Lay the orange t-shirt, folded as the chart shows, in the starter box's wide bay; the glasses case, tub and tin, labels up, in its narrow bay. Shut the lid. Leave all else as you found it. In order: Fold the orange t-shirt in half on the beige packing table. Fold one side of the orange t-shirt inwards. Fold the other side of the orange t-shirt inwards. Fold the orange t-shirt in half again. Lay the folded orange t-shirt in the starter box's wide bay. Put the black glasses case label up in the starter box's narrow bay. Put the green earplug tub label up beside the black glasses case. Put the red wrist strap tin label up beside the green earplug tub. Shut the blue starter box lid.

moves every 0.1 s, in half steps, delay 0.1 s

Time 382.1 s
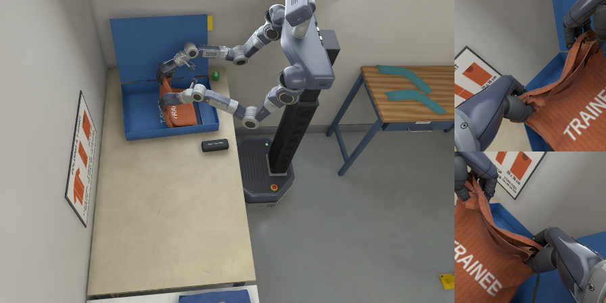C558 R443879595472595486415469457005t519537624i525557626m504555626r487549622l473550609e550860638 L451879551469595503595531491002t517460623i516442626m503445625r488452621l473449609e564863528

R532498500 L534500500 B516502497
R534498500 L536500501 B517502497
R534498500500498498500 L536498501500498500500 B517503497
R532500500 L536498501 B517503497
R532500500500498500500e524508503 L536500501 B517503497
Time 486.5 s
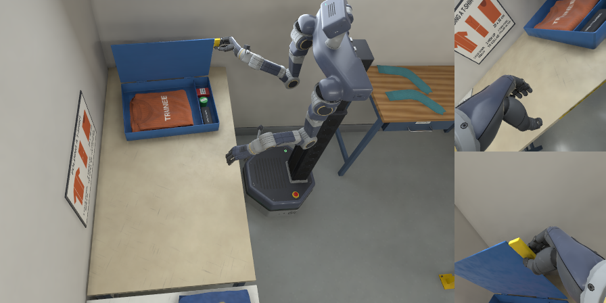C558 R513828618403524502495472596006t515534624i521555625m504556625r487558621l473553609e623871610 L547888480500600500600500494063t515492625i521414626m504415626r487414622l472412609e634871508

R512512457516494502500t501512496r500499500l500499500
R512514457516494502500
R512514457516496502500
R511516459516496502500
R511518459516494502500
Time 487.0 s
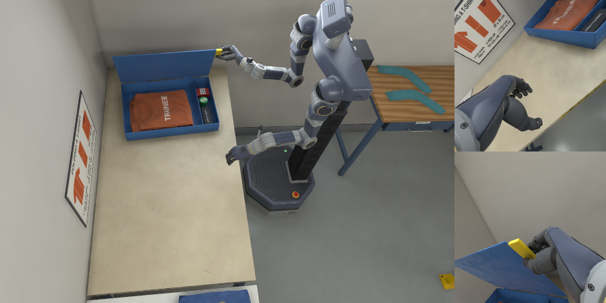C558 R516832606403523500491458590006t515535624i521555625m504556625r487557621l473552609e629870613 L547888480500600500600500494063t515492625i521414626m504415626r487414622l472412609e634871508

R511520461518494500500
R511520461518496500500
R511522463516496502500
R511524463516496502500
R511524463516496500500
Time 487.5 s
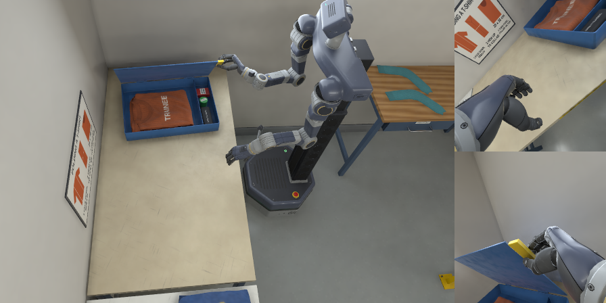C558 R518838595402521500487443582006t515535624i521555625m504556624r487557621l473552609e631870615 L547888480500600500600500494063t515492625i521414626m504415626r487414622l472412609e634871508

R511526463516496500500
R511528465518496500500
R510528467518496500500
R510528467516496500500
R510530469516496500500
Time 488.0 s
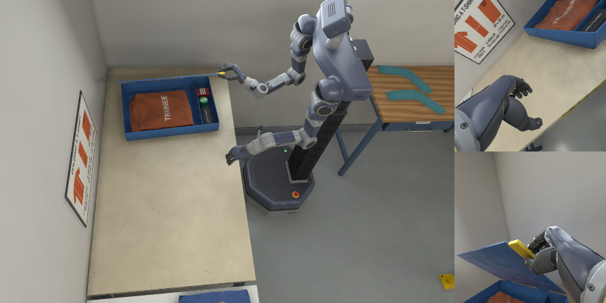C558 R520846585402521500485431571006t515534624i521555625m504556624r487557621l473552609e632870616 L547888480500600500600500494063t515492625i521414626m504415626r487414622l472412609e634871508

R510532469516496500500
R510532471516496500500
R510532473518496500500
R510534473518496500500
R510536473516498500500
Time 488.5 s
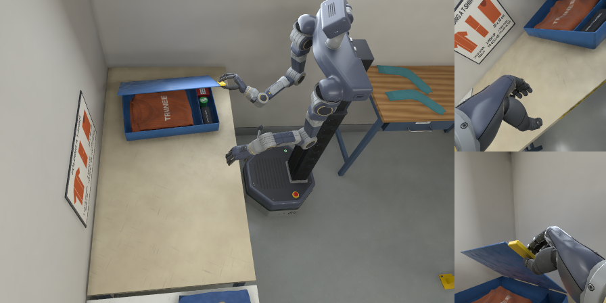C558 R522855577402521500483420558006t515534624i521555625m504556624r487557621l473552609e631870617 L547888480500600500600500494063t515492625i521414626m504415626r487414622l472412609e634871508

R509536475516498500500
R509538477516498498500
R509538479516498498500t501513496m500498500r500499500
R509540479518496498500
R509540481518496500500
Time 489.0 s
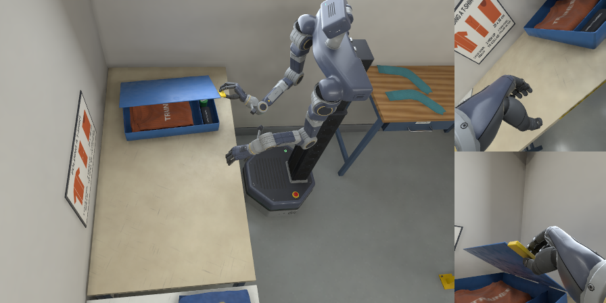C558 R524866570402521502482412544006t515534624i521555625m504556625r487557621l473552609e629870616 L547888480500600500600500494063t515492625i521414626m504415626r487414622l472412609e634871508

R508540483516498500500
R506540485516498498500
R506542485516498498500
R508542487516498498500
R508542489518498498500
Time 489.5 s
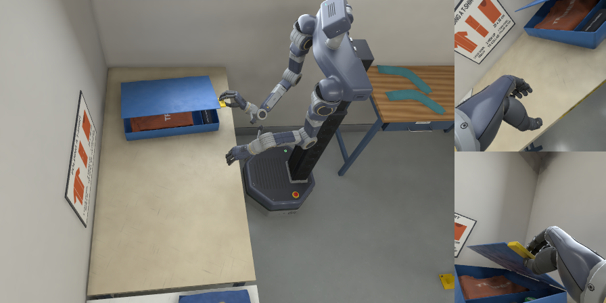C558 R525878565402521503481406529006t515534624i521555625m504556625r487556621l473552609e626870615 L547888480500600500600500494063t515492625i521414626m504415626r487414622l472412609e634871508

R505542491518500498500
R505538493514500498500
R505534495512500498500
R504528497510498499500
R504522499510498499500
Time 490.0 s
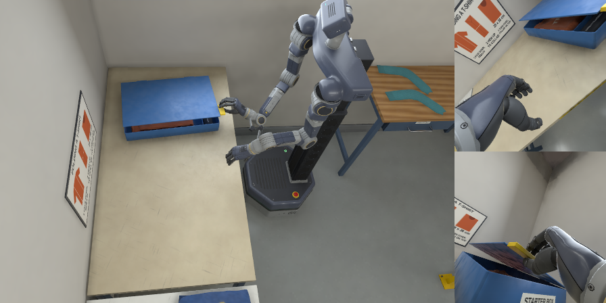C558 R525888563402521506480403515006t515534624i521555625m504555625r487556621l473552609e623871612 L547888480500600500600500494063t515492625i521414626m504415626r487414622l472412609e634871508

R504518501508500499500
R504512501
R504504501
hold
hold
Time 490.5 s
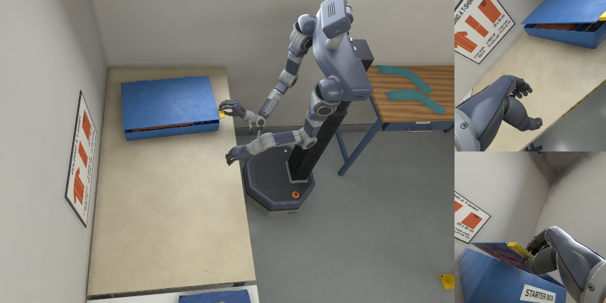C558 R525892562402521506480403510006t515534624i521555625m504555625r487556621l473552609e621871611 L547888480500600500600500494063t515492625i521414626m504415626r487414622l472412609e634871508

R504502503502500498500
R504506501
R504510501504500499500
R504510501506500501500
R504512501506500501500
R504512501504500499500
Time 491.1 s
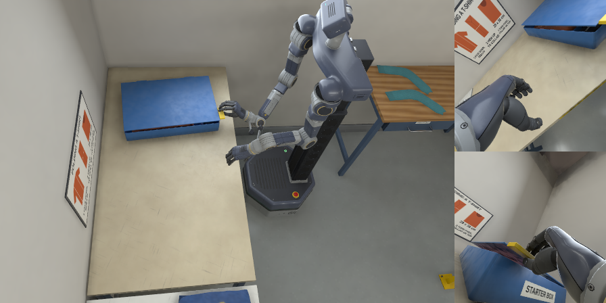C558 R525895562402521507480402506006t515534624i521555625m504555625r487556621l473552609e620871611 L547888480500600500600500494063t515492625i521414626m504415626r487414622l472412609e634871508

R504510501504500499500t500513495i500497499r500499500
R504508503
R504506503502500500500
R504506501
R504504501502500498500
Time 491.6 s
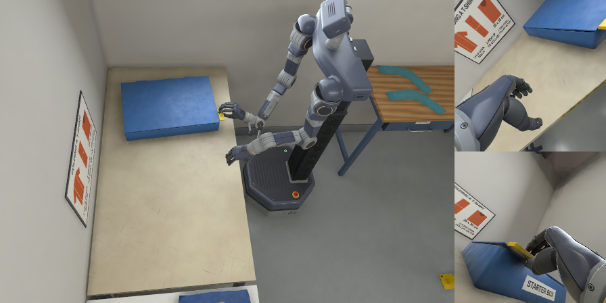C558 R525898562402521508480402503006t515534624i521555625m504555625r487556621l473552609e619871610 L547888480500600500600500494063t515492625i521414626m504415626r487414622l472412609e634871508

hold
R504500503
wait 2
Rt500507498i500498499m500499499
Rt500499500i500499500m500499500
Rt500498500i500501500m500501500r500502500l500502500
Rt500497500i500503500m500503500r500503500l500503500
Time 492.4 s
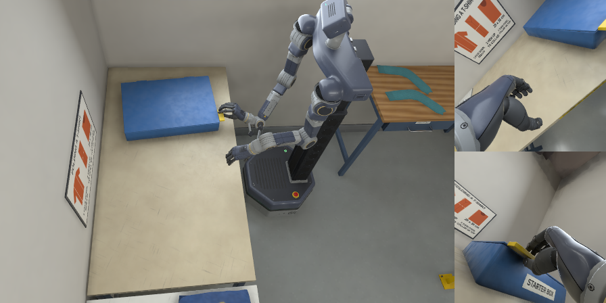C558 R526898562403521508479402502008t515534624i521556625m504556625r487556621l473552609e618871610 L547888480500600500600500494063t515492625i521414626m504415626r487414622l472412609e634871508

Rt500497500i500504500m500504500r500505500l500505500
Rt500493500i500509500m500510500r500509500l500511500
Rt500491500i500512500m500512500r500509500l500515500
Rt500493500r500510500
Rl500509500
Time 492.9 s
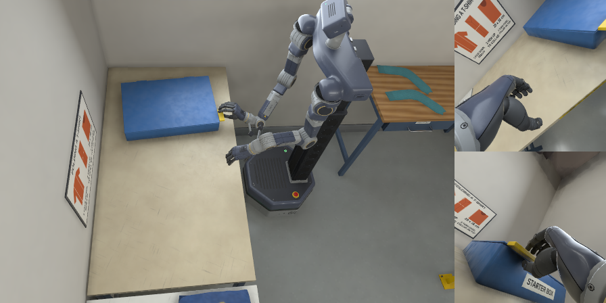C558 R526899562403521508479402502025t515526624i521566625m504566625r487565621l473564609e619871610 L547888480500600500600500494063t515492625i521414626m504415626r487414622l472412609e634871508

Rl500505500
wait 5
R502500502
hold
hold
hold
R508498503t500499500i500501500m500501500r500501500l500501500 Lm500499500
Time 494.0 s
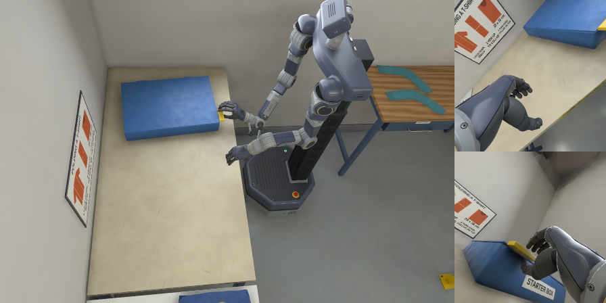C558 R526899562403521508479402502034t515522624i521571625m504571625r487571621l473573609e619871610 L547888480500600500600500494063t515492625i521414626m504415626r487414622l472412609e634871508

R516498504t500497500i500503500m500503500r500503500l500503500 Lt500502500i500498500m500497500r500498500
R526498505
R531498506t500496500i500504500m501504500r500504500l500504500 Lt500504500i500497500m500497500r500496500l500499500
R535498509r500503500l500503500
R535496509t500496500i500504500m500504500r500504500l500504500 Lt500504500i500496500m500496500r500496500l500496499
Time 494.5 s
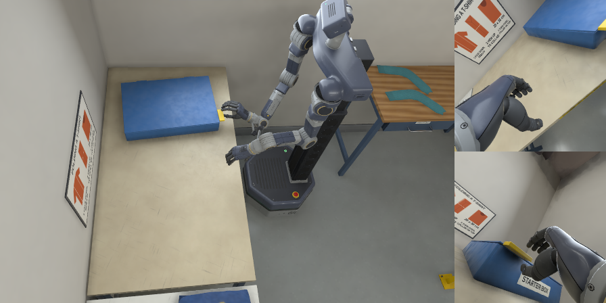C558 R531898563403521508479402502041t515519624i522575625m504575625r487575621l473577609e622871612 L548888480500600500600500494069t515495625i521412626m504411626r487411622l472411609e634871508

R533494506t500495500i499504500m500504500r500505500l500504500 Ll500496499
R531494506 Lt500505500i500495500m500495500r500496500l500494498
R529492508t500493500i500507500m500507500r500507500l500507500
R529486508t501497500i500504500m500504500r500503500l500504500 Lt500505500i500495500m500495500r500495500l500495498
R528480506t501491500i500510500m500509500r500509500l501506499 Li500497499
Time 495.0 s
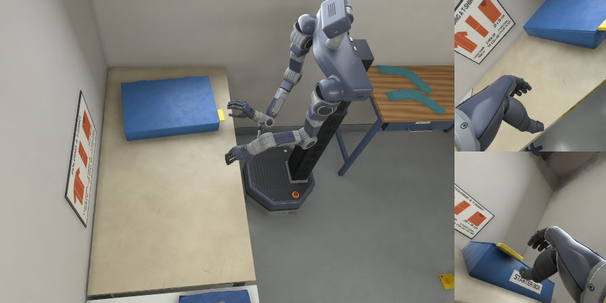C558 R540897565403521508479402502056t514512624i521582625m504582625r487583621l472585609e628870616 L547888480500600500600500494081t515501625i521405626m504406626r487405622l472404607e634871508

R526478505t500497500i500503500m500503500r500503500l500502500 Lt500505500i500495500m500495500r500495500l500496498
R526474505t500490500i500509500m500510500r500510500l500506499
R524468505t500497500i500502500m500503500r500502500l500501500 Lt500504499i500496499m500495499r500495500l500496498
R522464505t500490500i500510500m500510500r500510500l500509496 Lt500503499
R522462505t500497500i500503500m500503500r500503500l500504498 Lt500504499i500496499m500495500r501495500l499496498
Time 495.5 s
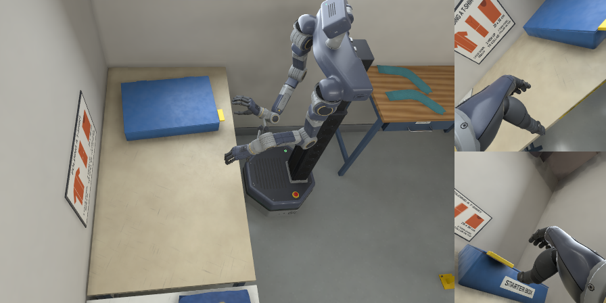C558 R546889566403522508479402502073t515503624i521591625m504591625r487592622l473591609e635868621 L547888480500600500600500494093t515507624i521400626m504399625r487398622l472399604e634871508

R520462505t500490500i500510500m500510500r500510500l499510496
R516464504t500496500i500504500m500504500r500504500l500502499 Lt500503499i500494498m500497500r500497500l500498499
R512470504t500491498i500506499m500510499r501507500l500506497 Li500496499
R508478503i500505499m500506500r500506500l500505497 Lm500499500
Rt500495499m500505500
